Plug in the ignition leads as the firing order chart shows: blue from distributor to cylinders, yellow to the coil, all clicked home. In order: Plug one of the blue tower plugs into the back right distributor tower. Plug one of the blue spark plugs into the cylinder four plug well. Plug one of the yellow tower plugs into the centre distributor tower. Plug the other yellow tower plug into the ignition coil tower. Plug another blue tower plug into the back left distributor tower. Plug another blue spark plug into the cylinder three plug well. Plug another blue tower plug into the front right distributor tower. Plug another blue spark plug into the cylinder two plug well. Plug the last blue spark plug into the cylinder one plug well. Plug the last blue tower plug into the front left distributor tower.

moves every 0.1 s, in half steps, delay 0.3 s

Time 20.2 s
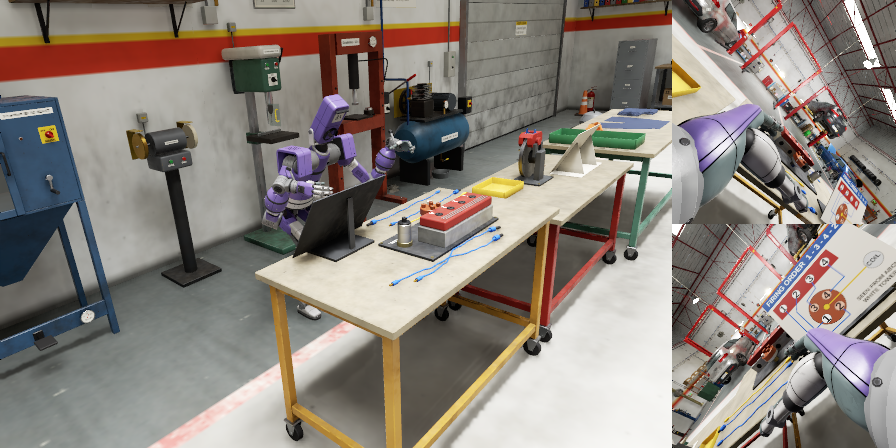C521 R474661794592514536535504407096t515488623i521606624m504606625r487607622e398713840 L578645914462502407408506538096t515512623i521394624m504394625r487393622e536712978

hold
R500496500 L500496500
R500488500e487484501 L500490500e497486514
R499480501e479470504 L499480501e492474521
R499472501e480462505 L499470501e492464521
R500462500e483454502 L500462500e494456520
R500456500500500500500e483450499 L500456500e496450520
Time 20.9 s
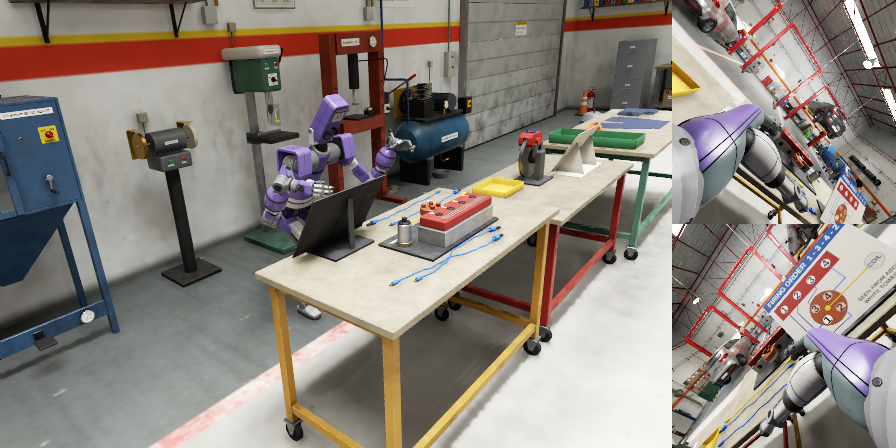C521 R474658794592514536535504407096t515488623i521606624m504606625r487607622e395710841 L578643914462502407408506538096t515512623i521394624m504394625r487393622e536709981

R500448500e482446495 L499448501499500499500e502446520
R500450500e486448494 L500450500e501450516
R500454500e489452497 L500454500e502452511
R500460500e492458500 L500462500e498458507
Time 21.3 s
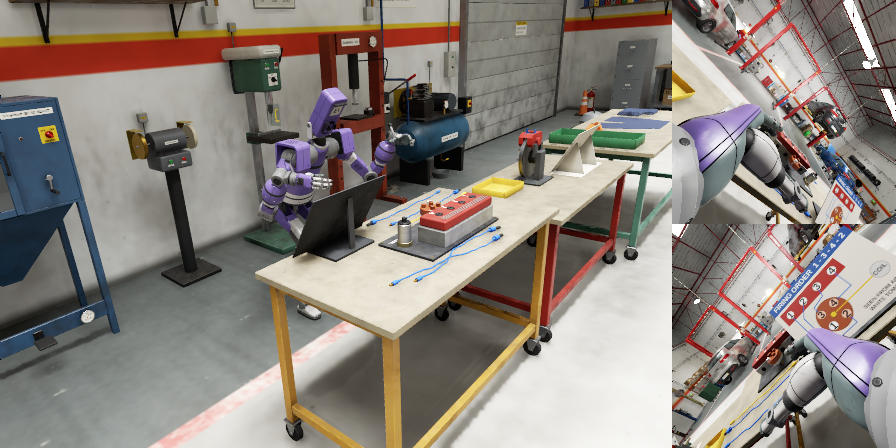C521 R474648794592514536535503407096t515488623i521606624m504606625r487607622e392698840 L578633914462501407408507538096t515512623i521394624m504394625r487393622e535698985

R500462500e493460501 L500462500e498458507
R500460500e492456500 L500458500e500456508
R500462500e493458501 L500462500e498458507
R500458500499500499500e494458500 L500460500e500458506
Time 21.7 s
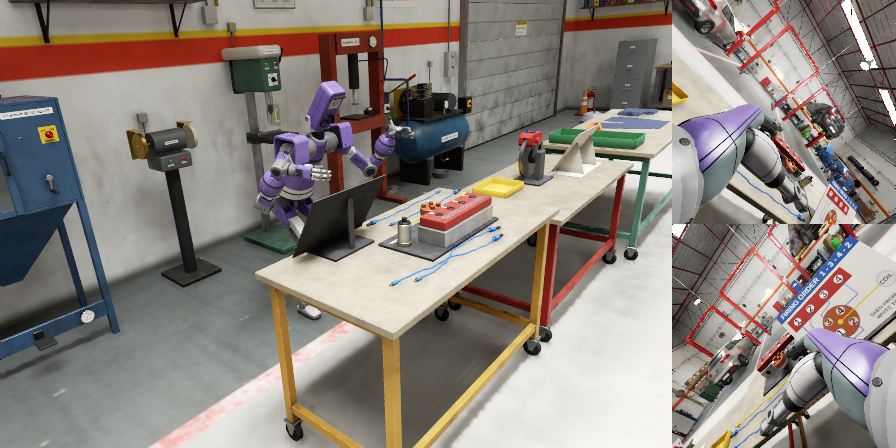C521 R474640794592514536535504407096t515488623i521606624m504606625r487607622e390691839 L578624914462501407408507538096t515512623i521394624m504394625r487393622e535690987

R500458500e494458500 L500458500e500456506
R500458500e494456500 L500458500e500456506
R500460500e494456500 L500460500e497456506
R500458500e494456500 L500458500e497456506
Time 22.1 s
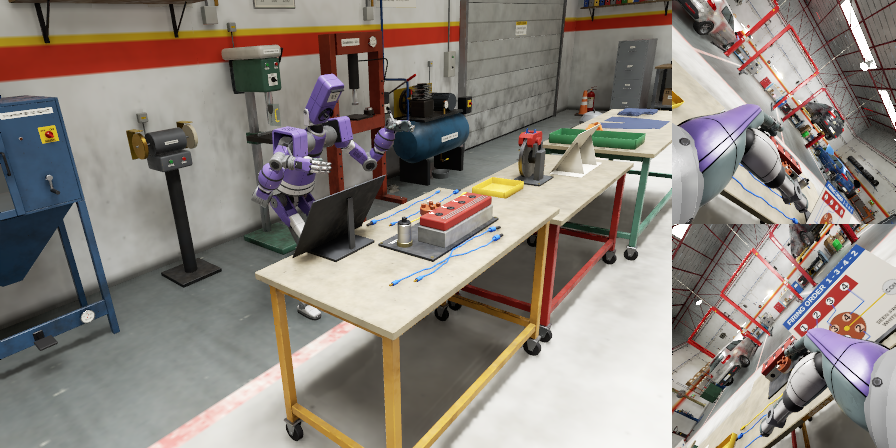C521 R474629794592514536536503407096t515488623i521606624m504606625r487607622e388679839 L578614914462501407408507538096t515512623i521394624m504394625r487393622e535678989

R500456500e494454500 L500456500e498454504
R500456500e494452500 L500456500e497454506
R500460500e494456503 L499460501e496456504
R500458500e494454503 L499458501e496456504
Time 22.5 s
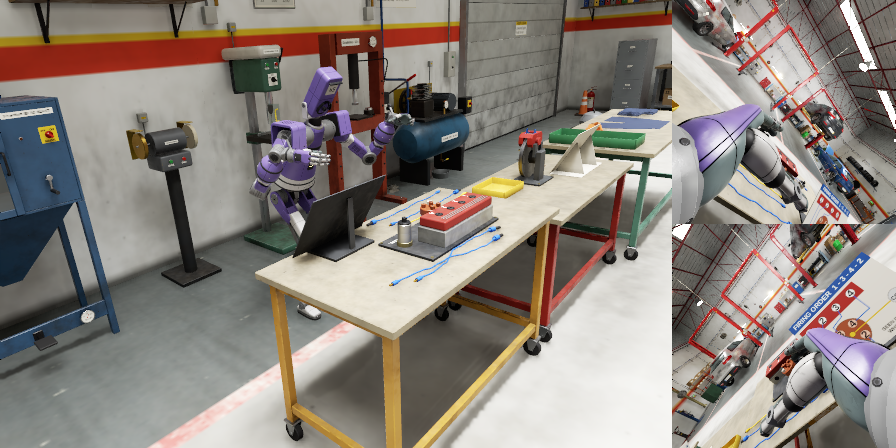C521 R474620794592514536536503407096t515488623i521606624m504606625r487607622e387669839 L577604914462501407408507538096t515512623i521394624m504394625r487393622e535668990

R499456501e494452503 L500454500e496452504
R499458499e493452504 L500458500e494452505
R499458499e493450504 L500458500e494452505
R500460500e491450505 L500460500e491452505
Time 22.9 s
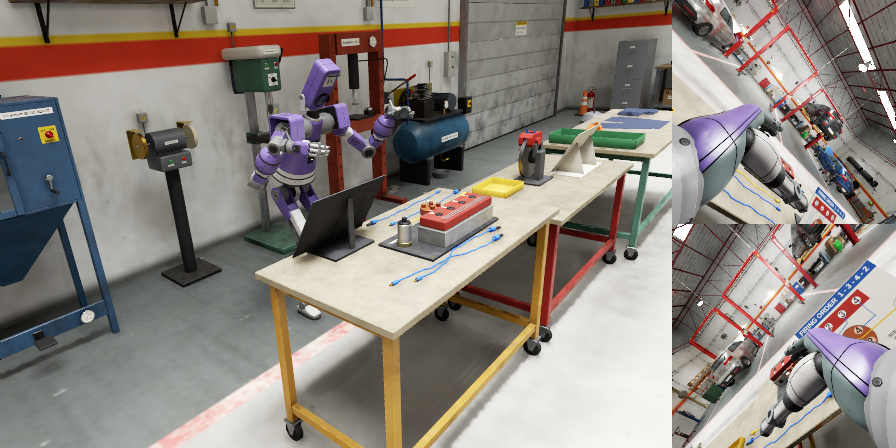C521 R474611794592514536536503407096t515488623i521606624m504606625r487607622e386661839 L577596914462501407408507538096t515512623i521394624m504394625r487393622e535660990

R500466500e491452508 L501466499e488454505
R501476499e490456512 L501476499e483460505
R501486499501500501500e490468510 L503488500e486472505
R501498499e490482504 L501498499501500501500e494486505
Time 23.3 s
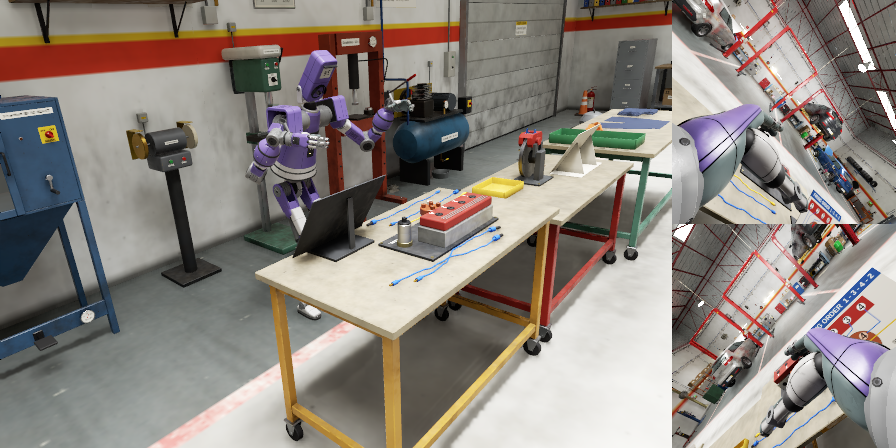C521 R474601794592514536536503407096t515488623i521606624m504606625r487607622e384647841 L577586914462501407408507538096t515512623i521394624m504394625r487393622e533647992

L501504499
hold
hold
L500496500
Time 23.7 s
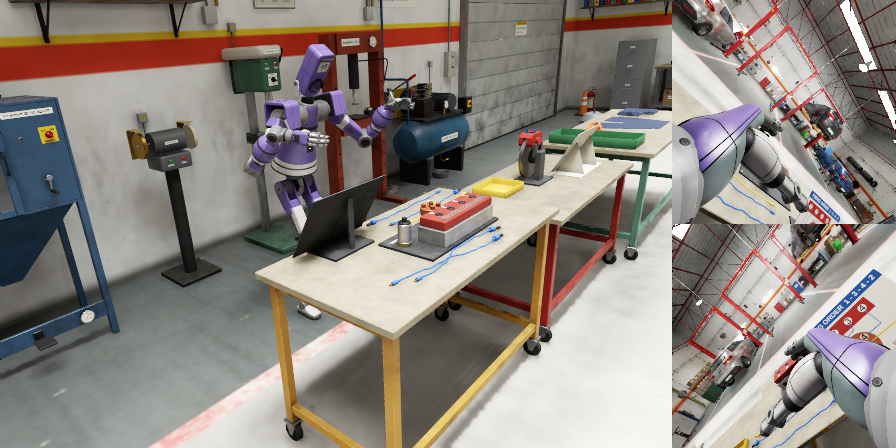C521 R474601794592514536536504407096t515488623i521606624m504606625r487607622e382643842 L578586914462501408408506538096t515512623i521394624m504394625r487393622e530644993

hold
Lm500503500
Li498500500m500520498r500513502
Li496500500m500547483r501546492
Li495500500m502554459r502560468
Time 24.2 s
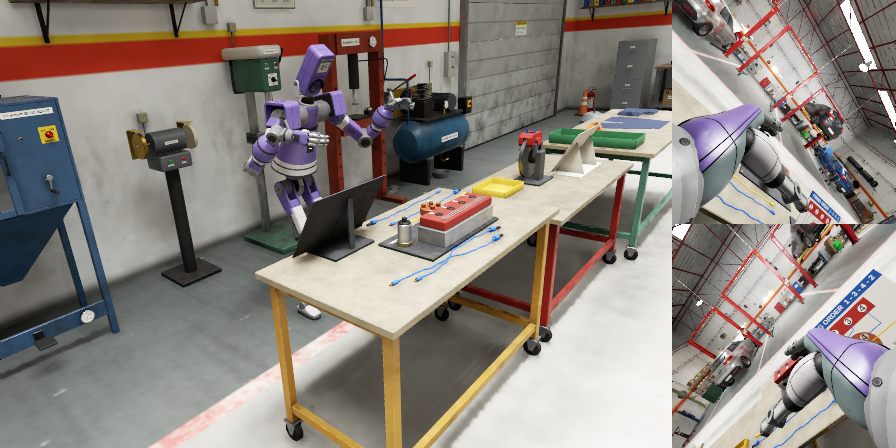C521 R474600794592514536536504407096t515488623i521606624m504606625r487607622e382643842 L578585914462501407408506538096t515512623i521394624m504394625r487393622e531644993

Lm503537455r502547450
Li498500500m502513470r502519460
Lr501504480
Lm500500496r500501493
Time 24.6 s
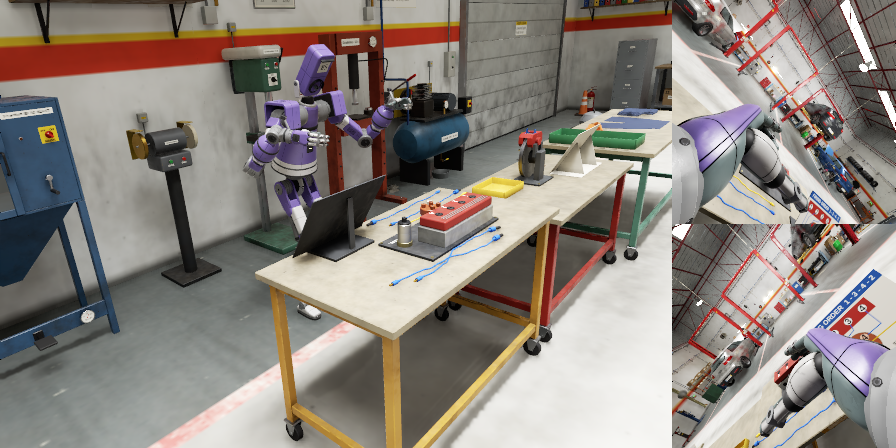C521 R474600794592514536536504407096t515488623i521606624m504606625r487607622e382643842 L578585914462501407408506538075t515512623i516395624m505450595r488451600e531644993

Lr500500495
Rm500497500 Lr500499496
Ri498500500m500480498r500487501
Ri496500500m500453483r500460494
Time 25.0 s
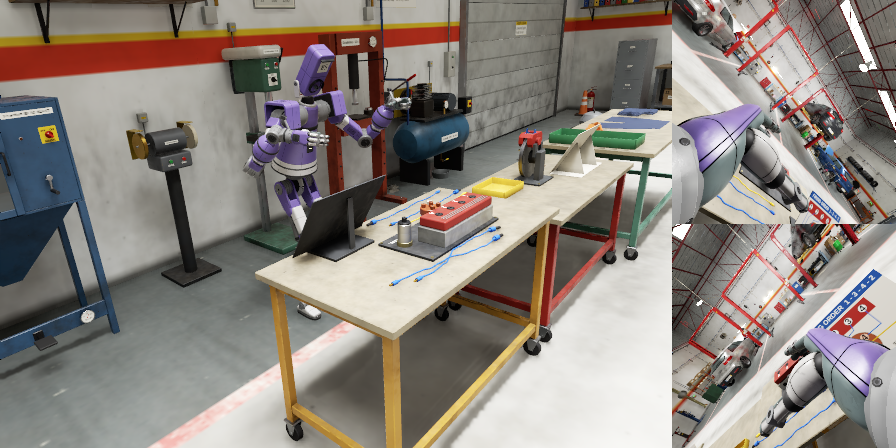C521 R474600794592514536536503407096t515488623i521606624m504606625r487607622e382643842 L578585914462501407408506538072t515512623i515395624m506456575r490461569e531644993

Ri495500500m502445459r502440468
Rm503463455r503452451
Ri498500500m502487469r503479455
hold
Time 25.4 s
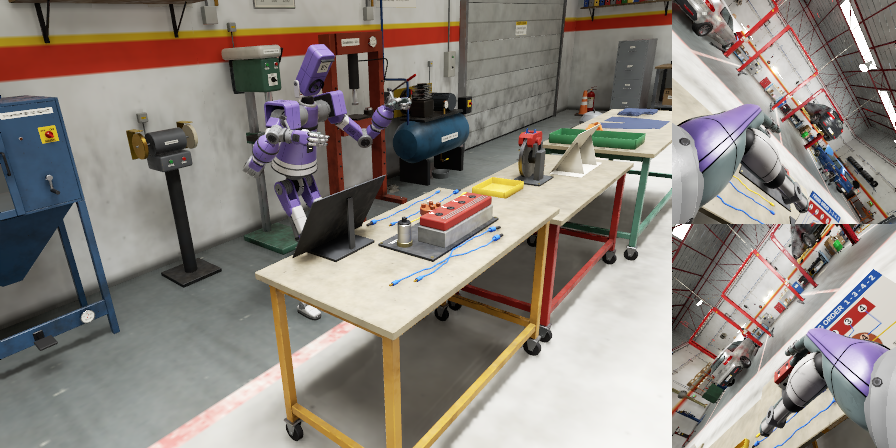C521 R474600794592514536536503407090t515488623i519605624m504580621r487587622e382643842 L578585914462501407408506538072t515512623i515394624m506456574r490460566e531644993

Rr500500492
Rr500500498
R501498501501500499500
R507492504506498495500
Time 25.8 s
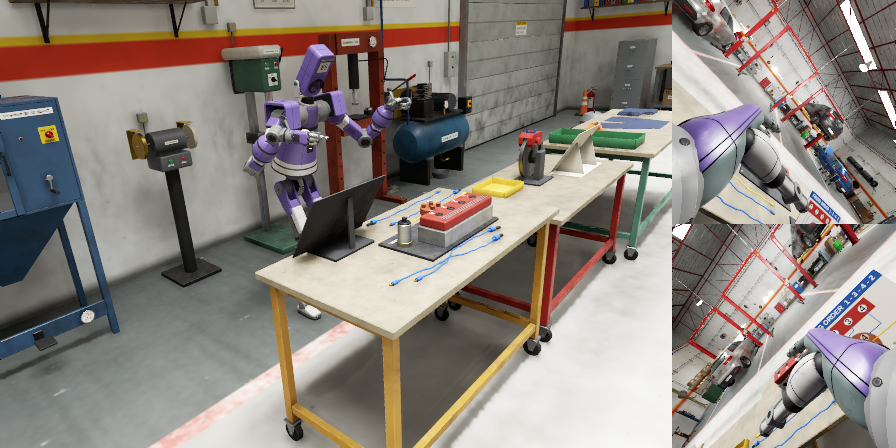C521 R474600794592514536536503407072t515488623i515605624m506544575r490540568e382643842 L578585914462501407408506538072t515512623i515394624m506456574r490460566e531644993

R512482510512496489500e503496494
R519470515522492482500e503494492
R525460521529488476500e507494490
R527450524538486470500e510496488
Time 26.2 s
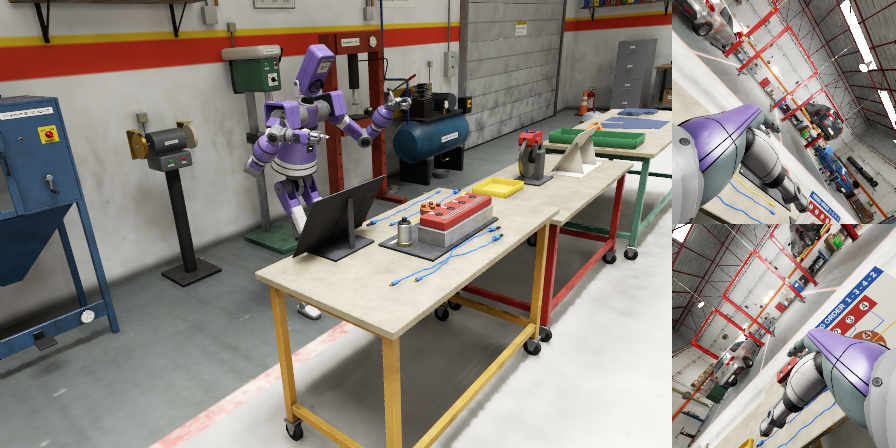C521 R476598795592509538537506407072t515488623i515606624m506544574r490540567e383643841 L578585914462501407408506538072t515512623i515394624m506456574r490460566e531644993

R527440526546482465500e513496485
R527432526557478461500e516494482
R526426525566472460500e518490481
R522426521576468459500e519490479
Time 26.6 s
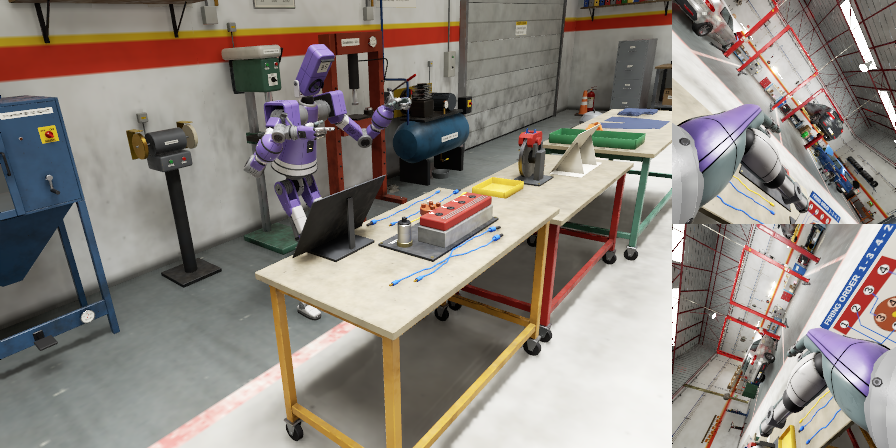C521 R481588800588482545548520414072t515488623i515606624m506544574r490540567e384641839 L578585914462501407408506538072t515512623i515394624m506456574r490460566e531644993

R519428512586462460500e519488479
R520434504593458462500e521486478
R520442492602454465500e521484478
R523458481610448468500e521484478
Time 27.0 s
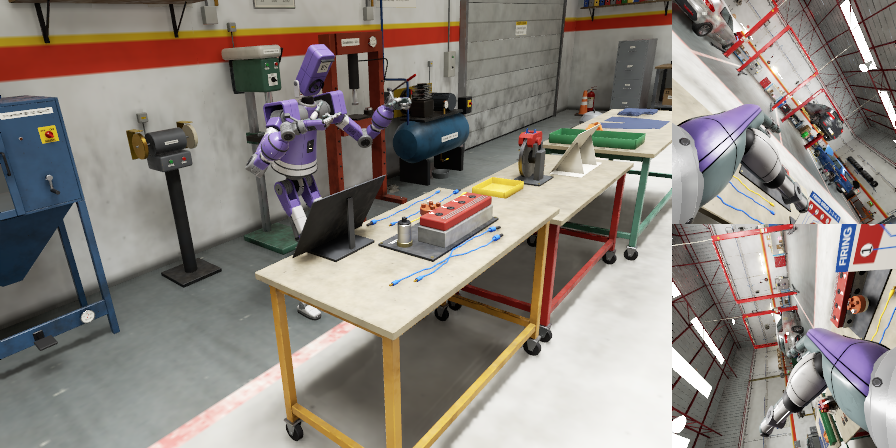C521 R486568804561429535577542452072t515488623i515606624m506544574r490540567e389639833 L578585914462501407408506538072t515512623i515394624m506456574r490460566e531644993

R528474474613446471500e519480477
R535492467617446476500e518478478
R541510465618448480500
R549528465624448480500
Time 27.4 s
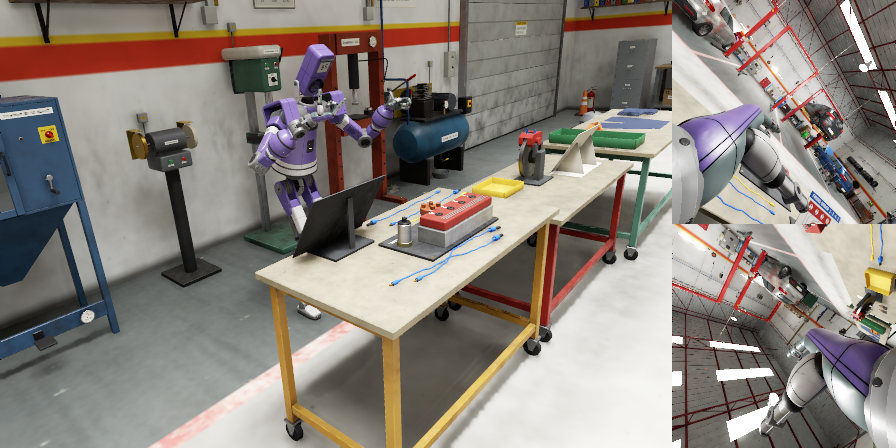C521 R490557799535408482593531519072t515488623i515606624m506544574r490540567e394635828 L578585914462501407408506538072t515512623i515394624m506456574r490460566e531644993

R553548469622452484500
R555562476622456487500e511470479
R551574485621462489500e508468479
R546582493616472490500e508470482
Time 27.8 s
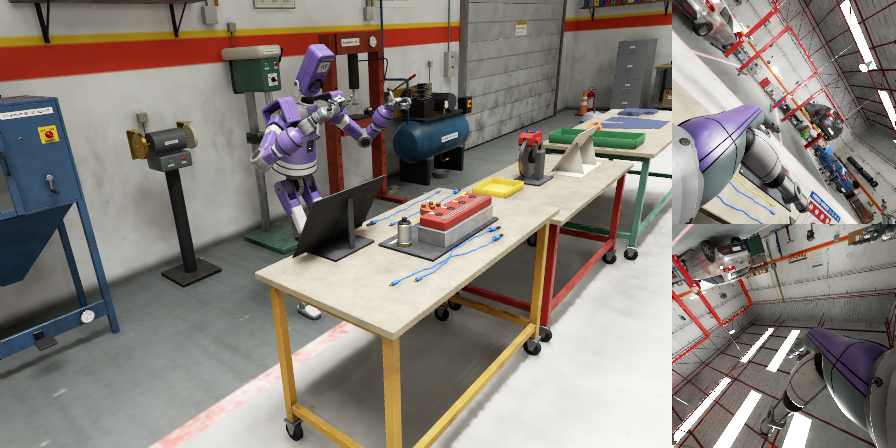C521 R501564789542449425577477559072t515488623i515606624m506544574r490540567e398630824 L578585914462501407408506538072t515512623i515394624m506456574r490460566e530644993

R541590500612480494500e506470483
R531588507605486495500e503472486
R524590511600494499500e505474487
R515586516593500500500e503476489
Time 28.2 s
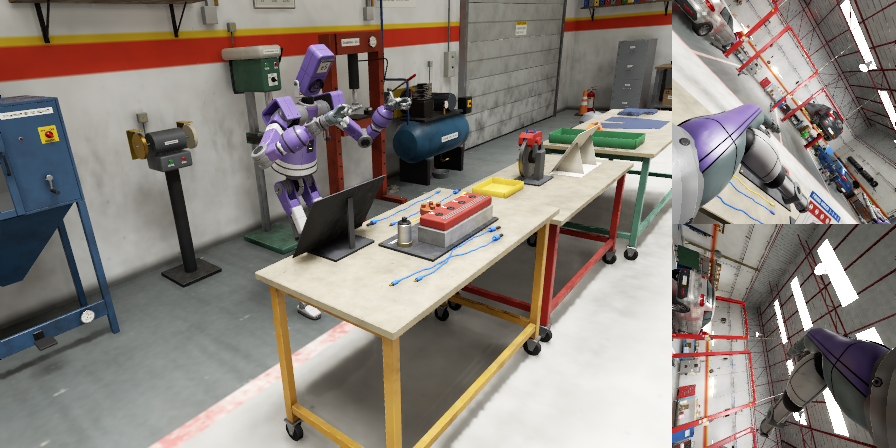C521 R511582786558510419562430536072t515488623i515606624m506544574r490540567e400625821 L578585914462501407408506538072t515512623i515394624m506456574r490460566e531644993

R506582519583506501500e502478490
R501574518572510504500e503480492
R497564517564512504500e502482493
R494554517554514505500e503484494
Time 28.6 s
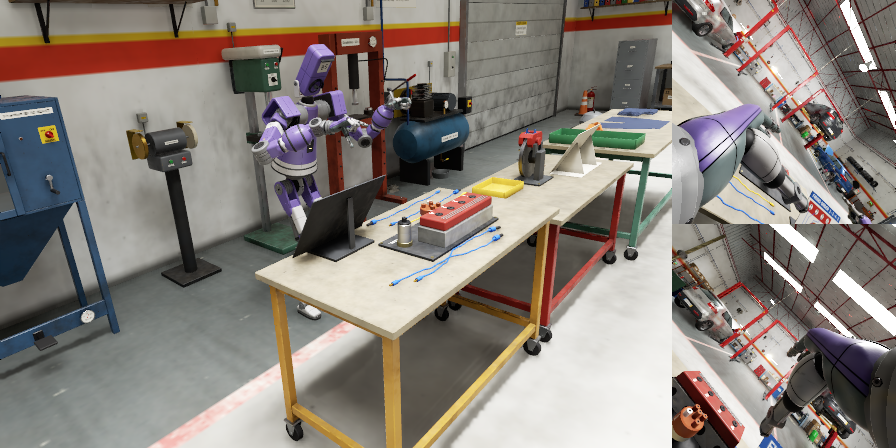C521 R516606791560564452560424475072t515488623i515606624m506544574r490540567e401619818 L578585914462501407408506538072t515512623i515394624m506456574r490460566e531644993

R492542512541512506500e503488494
R493530510530510505500e502490496
R494522508520508504500e501494499
R497510506510504502500
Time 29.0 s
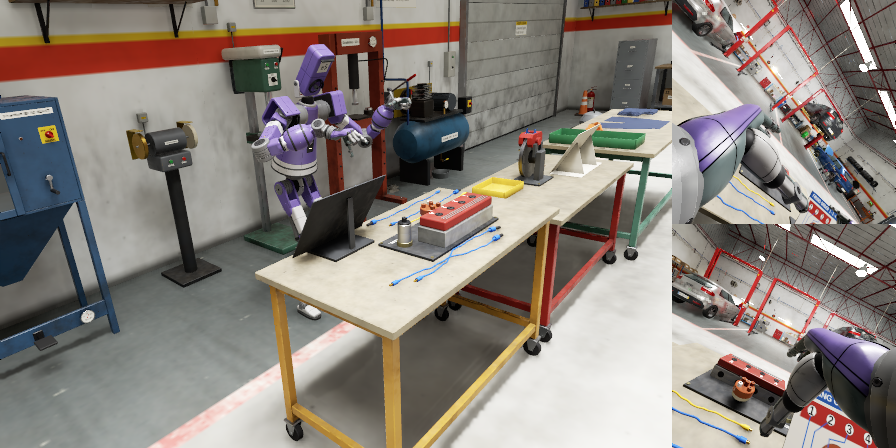C521 R515619795555581477558444441072t515488623i515606624m506544574r490540567e401616816 L578585914462501407408506538072t515512623i515394624m506456574r490460566e531644993

R499506501504500502500
hold
hold
hold
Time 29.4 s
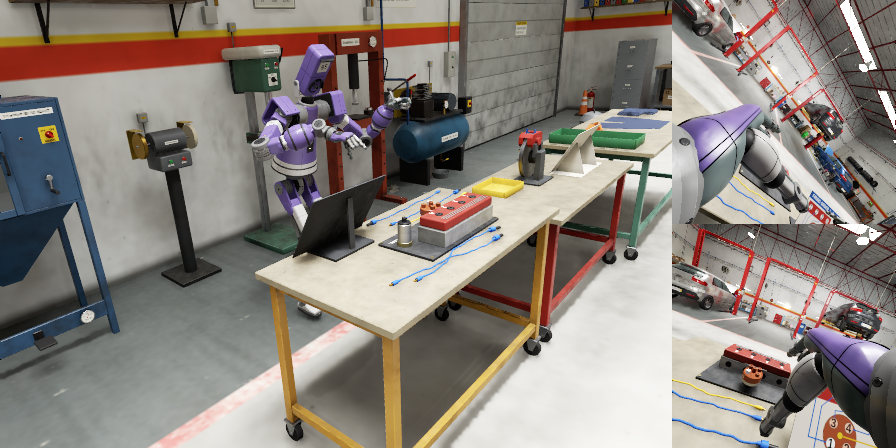C521 R514623797552584483556451433072t515488623i515606624m506544574r490540567e401615816 L578585914462501407408506538072t515512623i515394624m506456574r490460566e531644993

B505499502
B516495506
B531491510
B544488514
B550487517
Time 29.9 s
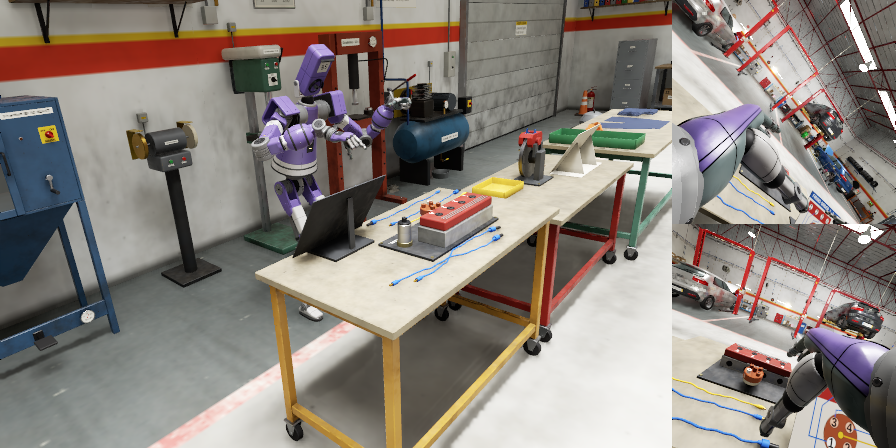C521 R515622796553583483557451434072t515488623i515606624m506544574r490540567e404615813 L578585914463501407408506537072t515512623i515394624m506456574r490460566e532644991

B550487517
B543489514
B531492510
R497496505 B515495506
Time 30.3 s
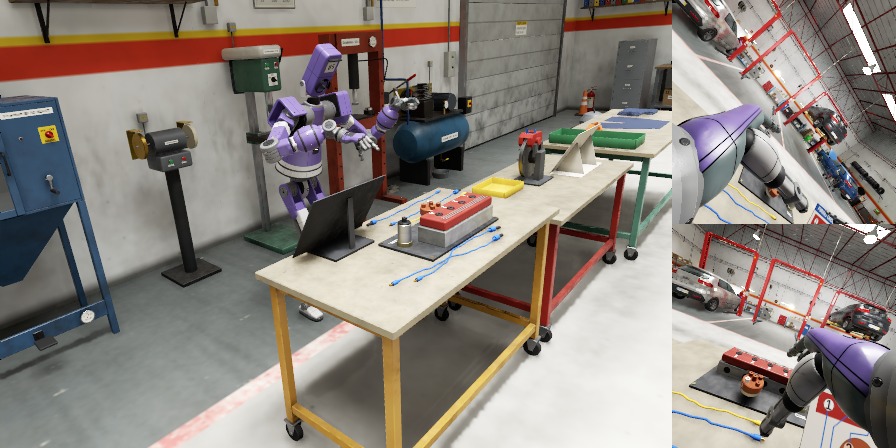C521 R530623784553584486559451436072t515488623i515606624m506544574r490540567e417615799 L589585904466502406406506534072t515512623i515394624m506456574r490460566e538644981

hold
hold
hold
hold
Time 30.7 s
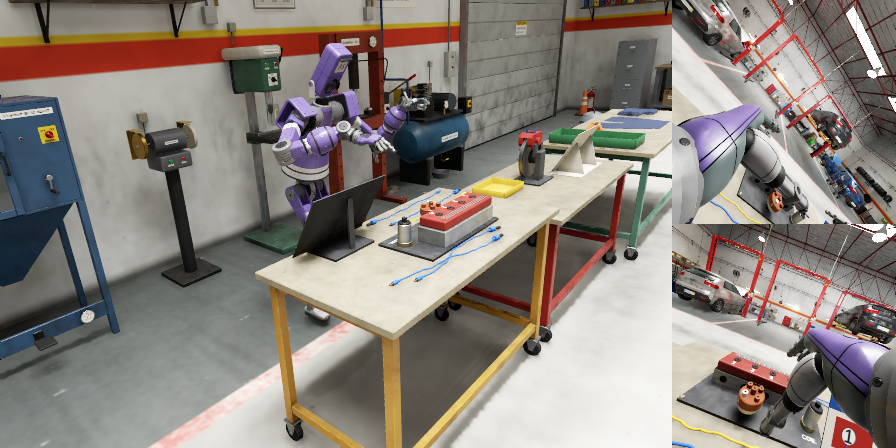C521 R544623774553584488562452438072t515488623i515606624m506544574r490540567e430615786 L599585896469502405405506531072t515512623i515394624m506456574r490460566e545644972

hold
hold
hold
hold
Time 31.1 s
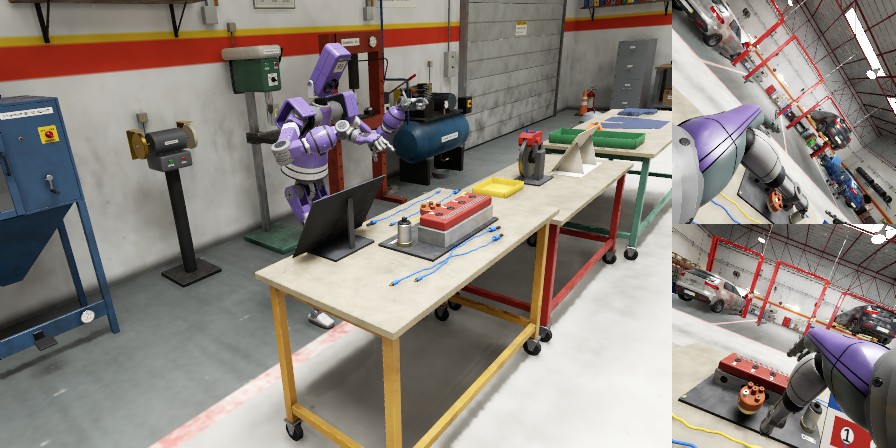C521 R543623775553584487561451438072t515488623i515606624m506544574r490540567e429615786 L598585897469501405405506531072t515512623i515394624m506456574r490460566e545644972

hold
hold
Re495478494
Re491460489
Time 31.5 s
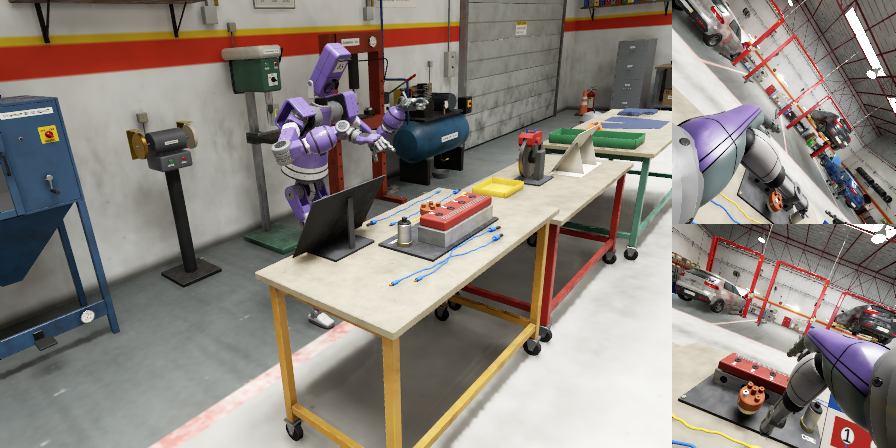C521 R543623775553584487561451438072t515488623i515606624m506544574r490540567e429615786 L598585897469501405405506531072t515512623i515394624m506456574r490460566e545644972

Re491456489
Re494458492
Re495460494
Re496462495
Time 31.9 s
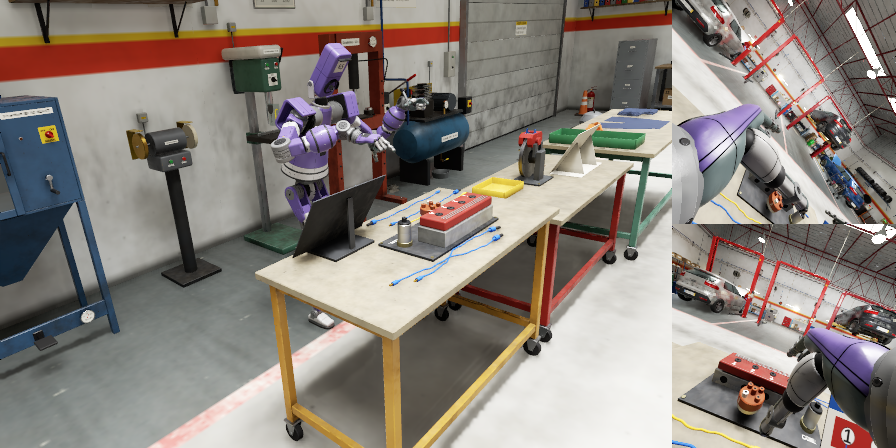C521 R543623775553584487561451438072t515488623i515606624m506544574r490540567e428609785 L598585897469501405405506531072t515512623i515394624m506456574r490460566e545644972

Re496466495
Re499466496
Re500466497
Re499468498
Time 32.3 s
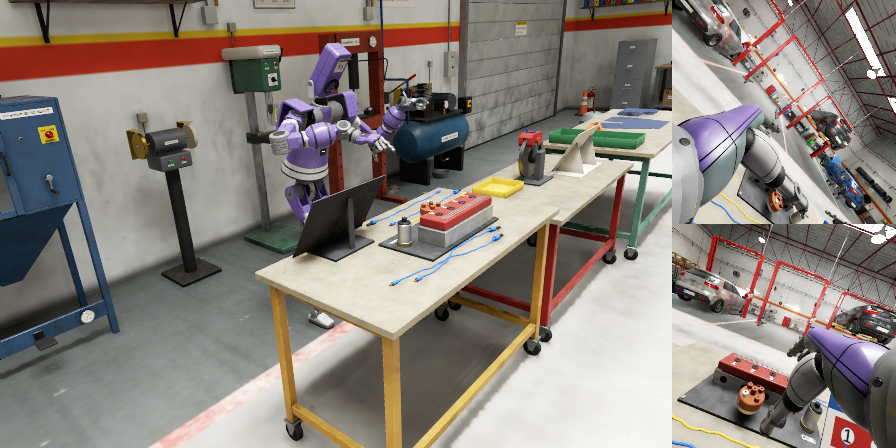C521 R543623775554583487561451438072t515488623i515606624m506544574r490540567e427600783 L598585897469501405405506531072t515512623i515394624m506456574r490460566e545644972

hold
hold
hold
R500500500 L500502500502500499500
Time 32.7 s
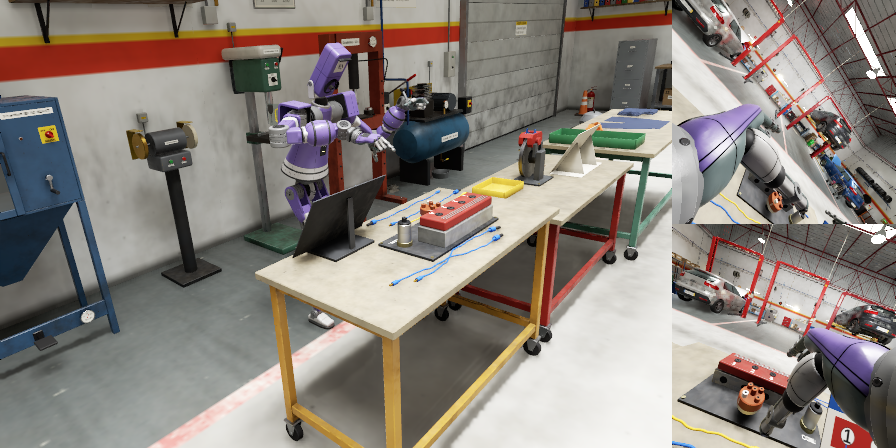C521 R543623775554583487561451438072t515488623i515606624m506544574r490540567e427594783 L598585897469501405405506531072t515512623i515394624m506456574r490460566e545644972

R499508498498500504500t500506502i500495502 L503510498508500494500t500494502i500505502
R497516500495502509500t500511502i500489502 L507522492515502490500t500489502i500511502
R496522498493504513500t500511501i500489501 L508534488523502487500t500489501i500511501
R496526498491504515500t500511500i500488500 L510540487527502483500t500489500i500512500
R493530498491504517500t500509499i500490499 L512544486531502481500t500491499i500510499
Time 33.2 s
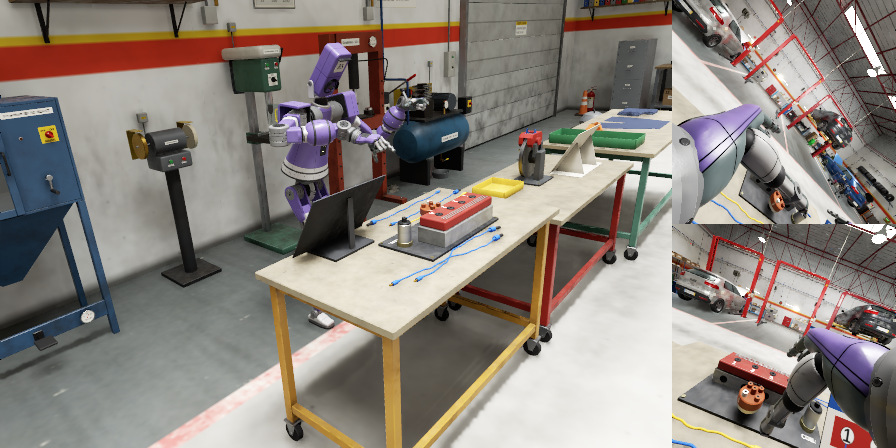C521 R542624775552585486562452438067t515491624i515602625m506544574r490540567e428595783 L598587896469506405405508531067t515509624i515398625m506456574r490460566e545642973

R493530498491504517500t500510500i500489500 L512544486531502481500t500490500i500511500
R495530497491504517500t500511500i500488500 L509544485531502481500t500489500i500512500
R495530497491502517500t500511500i500488500e519496498 L509544485531500481500t500489500i500512500
R494530499493502516500t500510500i500495500 L510546484531500481500t500490500i500512500
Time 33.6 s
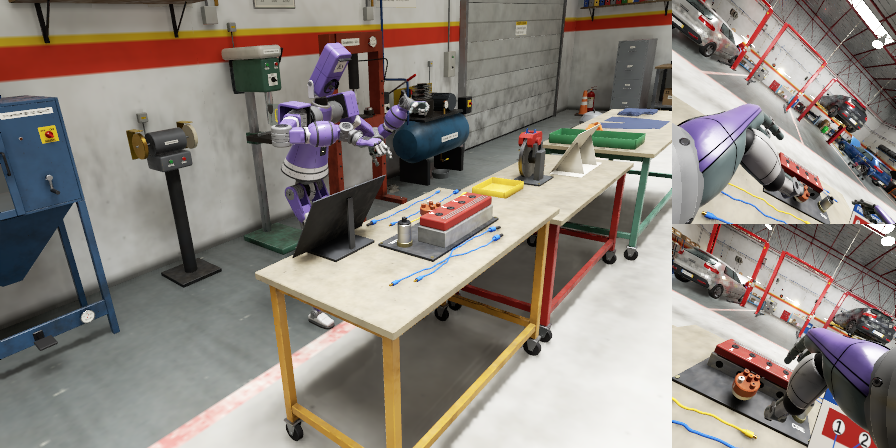C521 R541630774541589479566456439044t515506624i515586625m506544574r490540567e431595782 L601597894470530409407513535044t515494624i515414625m506456574r490460566e547638976

R493528498493504516500t500507500i500496500 L510544484529502482500t500491500i500505500
R493532498491504517500t500507498i501489498m500500499r500500498 L510546484532502482500t500492500i500504500
R496530498491504517500t500499500i500498500m499500500r500500499 L510546484532502482500t501491498i501511498m500500499r500500499
R496530498491504517500t500505499i500496499m499500500 L509544483531502481500t500499500i500502500m500500501r500500501
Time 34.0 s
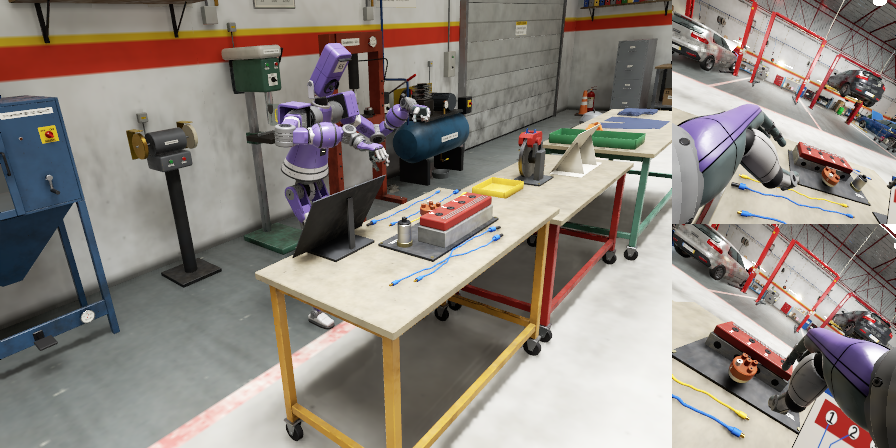C521 R539637774529592473570460441026t515518625i515575625m506544574r490540567e435595782 L603608890475554419410518540024t515481625i515429625m506456574r490460566e550634978

R496532498491504517500t501518496i501485496m500500498r500500498 L509546483529502482500t500494499i500506499m500501500r500500499
R493532498491504515500t500500501i499503500m501500500r500500501 L509544483529502482500t499501501i499496501m500500501r500500501
R493530498490504516500i499508502 L509546483531502481500
R495530497491504517500t499490502 L507544484529502479500
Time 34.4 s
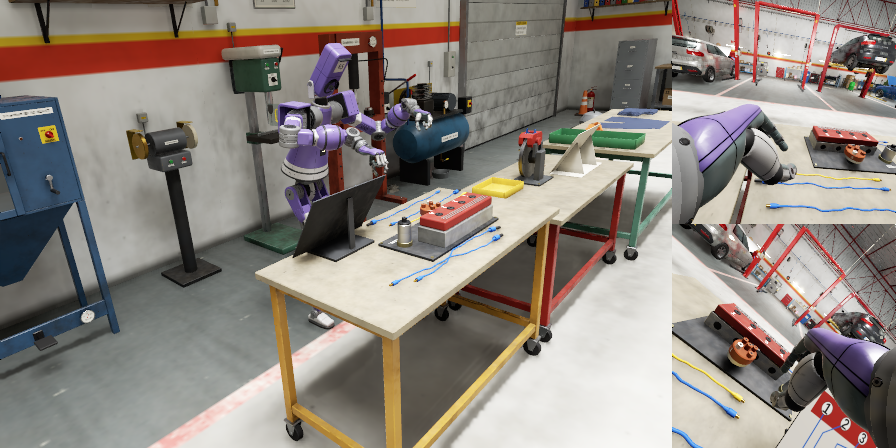C521 R537644773515593466573466441017t515524624i516568624m506544574r490540565e440597782 L605619887483574435414520546014t516474624i516435625m506456574r490460566e553630978

R496532498491504517500 L508546481531500481500
R494530499491504517500e527502502 L508548481531500481500
R495530497493504516500e525500503 L508548481529502482500r500500499
R495530497493504516500 L508548481529502482500
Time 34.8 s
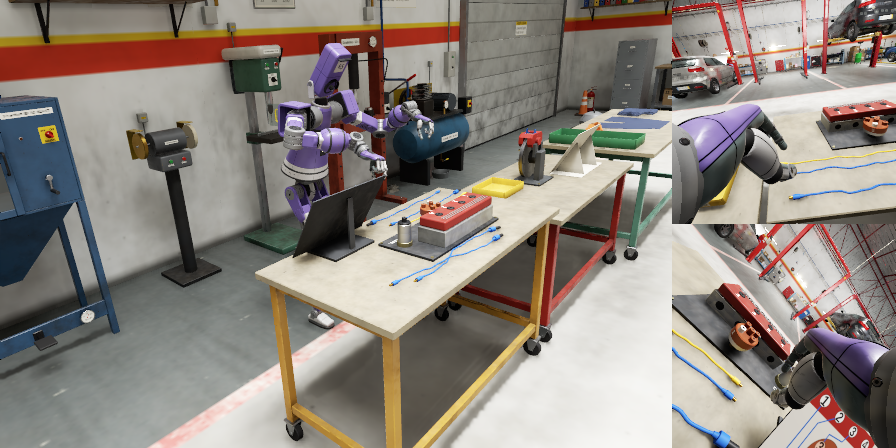C521 R536650772503591459575471441020t515522625i515572625m507544574r490540566e446599782 L608630884494589454417522552015t515474625i515432626m506456575r490460567e556628975

R493532498491504517500 L508546481529502482500
R493532498491502517500 L506550482531502481500
R496532498491502517500 L506550482531502481500
R495532497491504515500 L509548483529502482500
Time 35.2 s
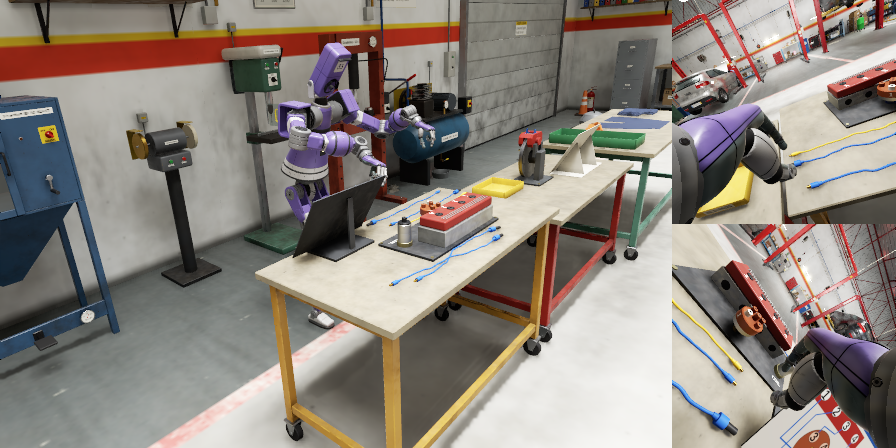C521 R534657771490588453577477440021t515522624i515572626m507544574r490540566e451600783 L610641881507597476421520558015t515474625i515432626m506456575r490460566e559629969

R495532497491504515500 L509548483529502482500
R496530498491504517500 L508550481531502481500
R493530498491504517500 L508550481531502481500
R493532498491504517500e530510509 L506552482531502481500
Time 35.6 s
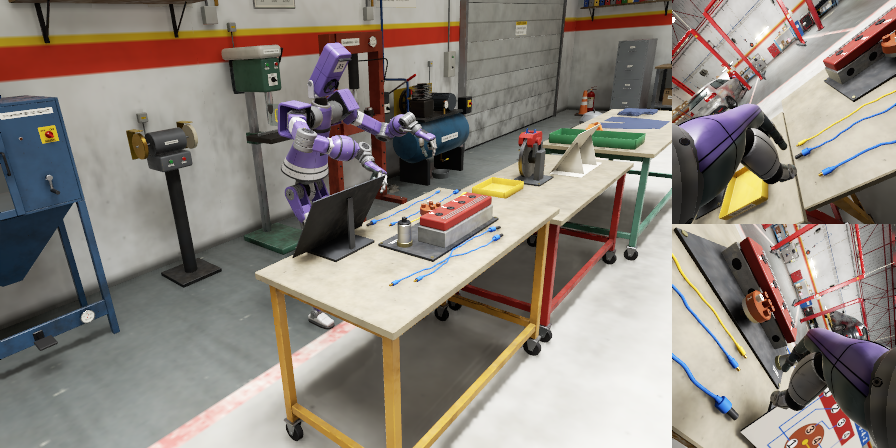C521 R532664770478582448578483440021t515522624i515572626m507544574r490540566e457603785 L613652878521598498425517564015t515474625i515432626m506456575r490460566e560632961

R495532497491504515500e530510509 L506550482529502482500
R495532497491504515500 L508552481529502482500
R495532497491502517500 L508550481531502481500
R493532498491502517500 L506552482531502481500
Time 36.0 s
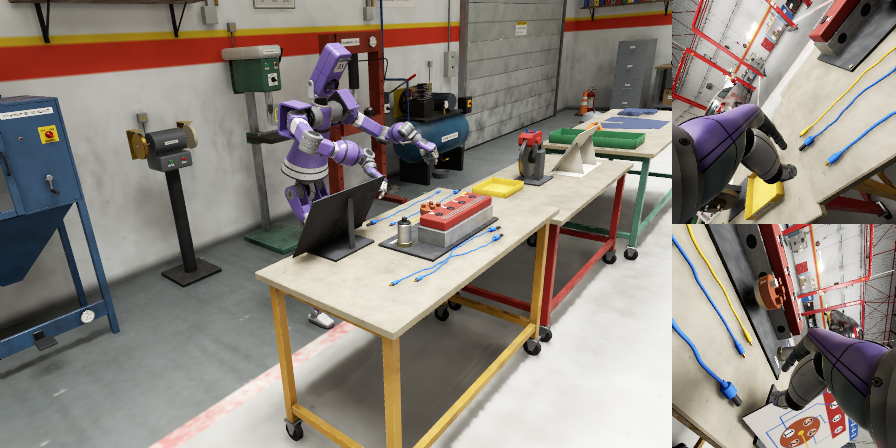C521 R530671769466575443578489438021t515522624i515572626m507544574r490540566e464606787 L615663875535592520428512568015t515474625i515432626m506456575r490460566e560637952

R493532498491504517500 L507554484531504481500
R495532497491504517500 L509554483531504481500
R493532498493504516500 L509552483528502480500
R496526498494502512500 L506540488522502485500
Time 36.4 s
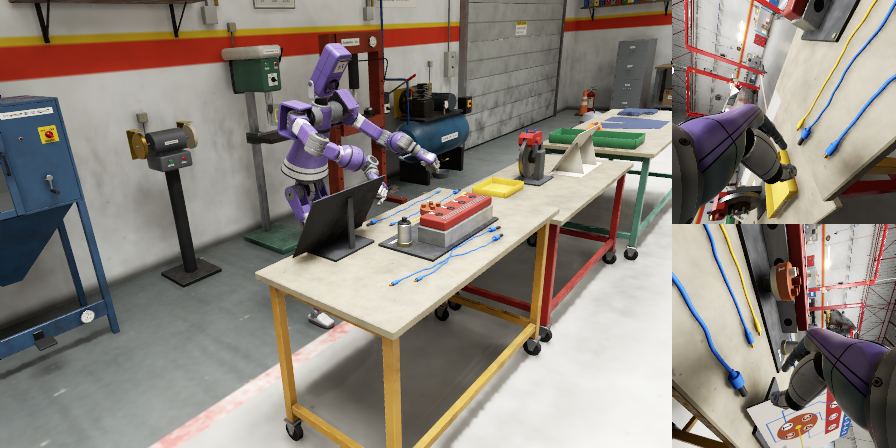C521 R528678769455566440577495437021t515522624i515572626m507544574r490540566e469611790 L617674871547579539430506571015t515474625i515432626m506456575r490460566e559640942

R497518500495502509500 L502528490515502490500
R497508500 L502516496509502495500
R500502500
hold
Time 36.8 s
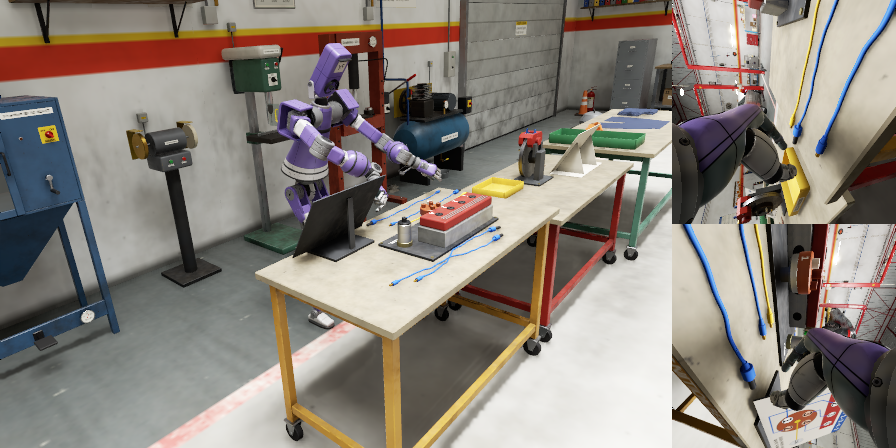C521 R527684768447557437576500435021t515522624i515572626m507544574r490540566e474615793 L619683869557563552432501573015t515474625i515432626m506456575r490460566e557643933

hold
hold
R504516499 L503516498499496498500
R507530497500502500500 L505532496499492498500
R509542498500504500500e523522522 L505542493500490500500
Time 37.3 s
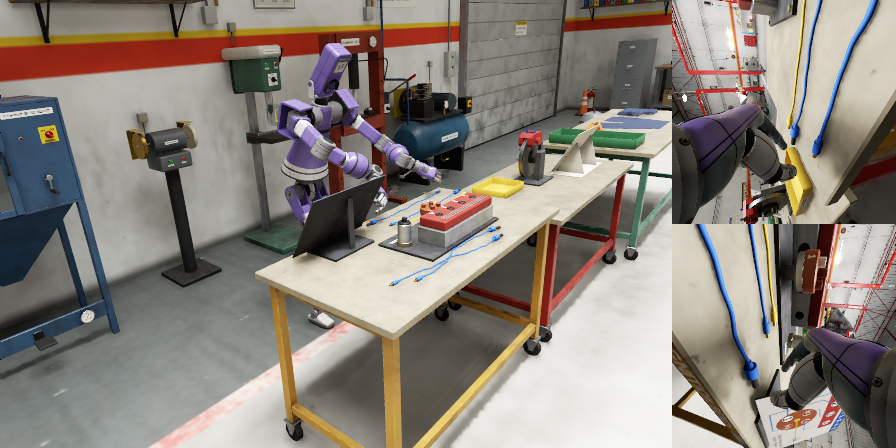C521 R527684768446556437576500435021t515522624i515572626m507544574r490540566e474615793 L619684868558561553433500574015t515474625i515432626m506456575r490460566e557643933

R512546498499504498500 L507544492500490500500
R507542499 L503540495500492500500
R503532500 L500534497
R500520500500500500500 L499520498
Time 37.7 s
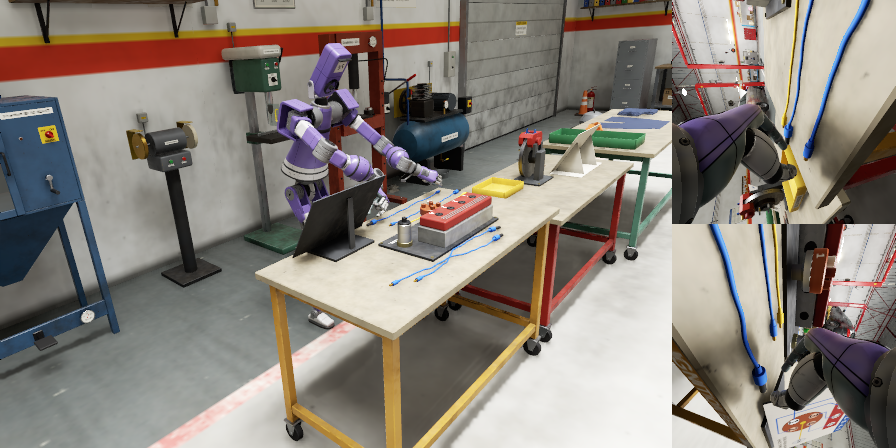C521 R528691767444556438574500433021t515522624i515572626m507544574r490540566e478620798 L620691868555561557428501569015t515474625i515432626m506456575r490460566e554645926

R500514500 L498514501
R500508500 L500508500
hold
hold
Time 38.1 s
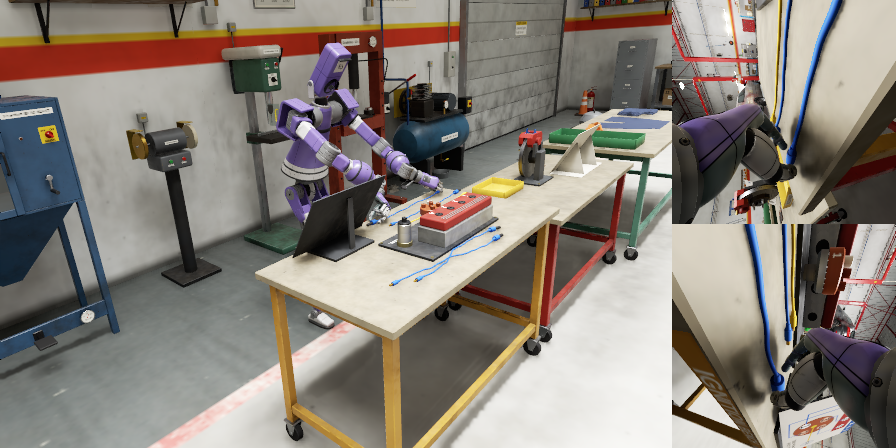C521 R529698767444556439574500432021t515522624i515572626m507544574r490540566e480623800 L621698867554561558426500567015t515474625i515432626m506456575r490460566e552646923

hold
Rt500504500i500497500 Lt500496500i500503500
Rt500506500i500495500 Lt500494500i500505500
Rt500506500i500495500 Lt500494500i500506500
Rt500505500i500494500 Lt500494500i500506500
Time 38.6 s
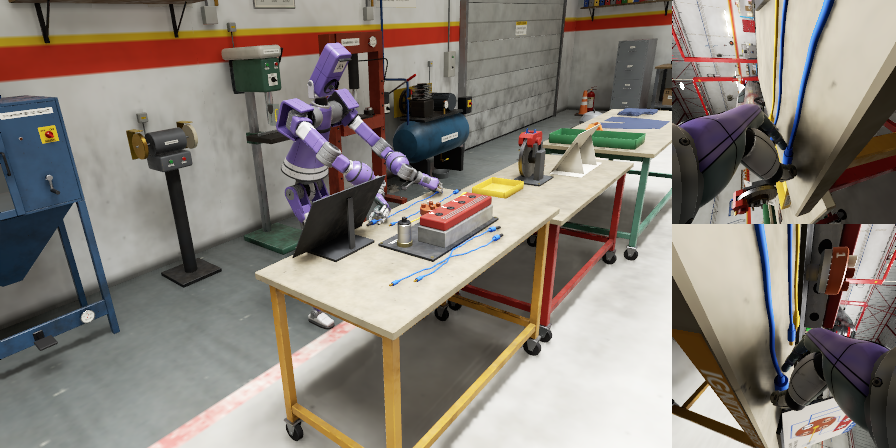C521 R529698767444556439574500433020t515523624i515571626m507544574r490540566e480624801 L621698867554561558426500568014t515474625i515433626m506456575r490460566e552646923

Rt500505500i500494500 Lt500495500i501506500
Rt500504500i500494500 Lt500495500i501506500
Rt500500499i500498500 Lt501495498i501505498m500500499
Rt501508497i501491497m500500499r500500499 Lt502487495i502513495m500500497r500500498
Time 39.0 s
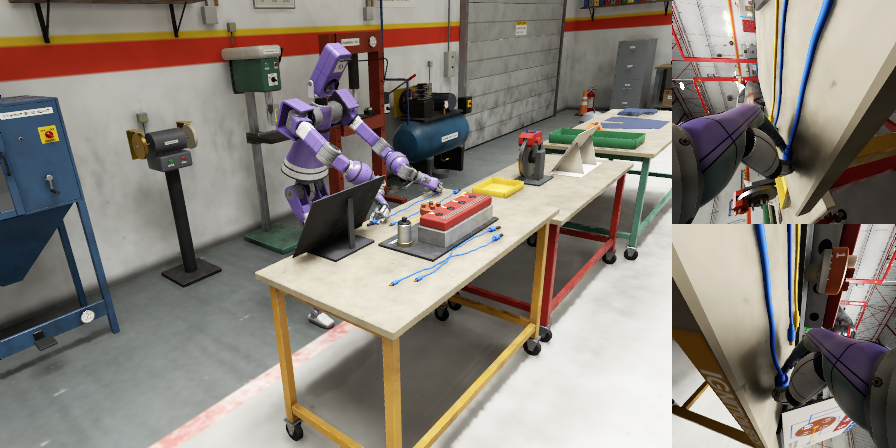C521 R529698767444556439574500433010t515529625i515564626m507544574r490540566e480624800 L621698867554561558426500568004t515467625i515439626m506456575r490460566e552646923

Rt502516495i503484494m500500497r500500497 Lt502480492i503520492r500500497
Rt502522493i503480492 Lt502478492i503521492m500500497r500500497
Ri503481493m500500497r500500497 Li504521491m500500497r500500497
Rt502521493m500500497r500500497 Lm500500497r500500497
